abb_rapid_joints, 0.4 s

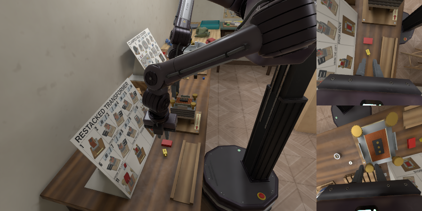R joints 113 4 -133 98 -46 17 -150, 448 -20 151, 0 0 -100, 46 89 0, 33. L joints 104 46 -131 84 -54 27 -156, 520 278 142, -7 -25 -96, -96 27 0, 20. Torso joints 790. Base. Camera 514 775 629, 3 -82 -57, -100 0 -6
T_ROB_R: MoveAbsJ [113.0,4.0,-133.0,98.4,-46.4,17.1,-150.3], vmax, fine, tool0;
T_ROB_R: g_MoveTo 32.7;
T_ROB_L: MoveAbsJ [104.3,46.2,-131.1,83.8,-54.0,26.8,-156.0], vmax, fine, tool0;
T_ROB_L: g_MoveTo 19.7;
Set_torso [790.1];
Set_base [0.0,0.0,0.0];

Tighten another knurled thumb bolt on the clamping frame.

T_ROB_R: MoveAbsJ [113.1,4.0,-133.0,98.5,-46.4,17.1,-150.2], vmax, fine, tool0;
T_ROB_R: g_MoveTo 0.0;
T_ROB_L: MoveAbsJ [104.3,46.2,-131.1,83.9,-54.0,26.7,-156.0], vmax, fine, tool0;
Set_base [0.1,0.1,0.0];
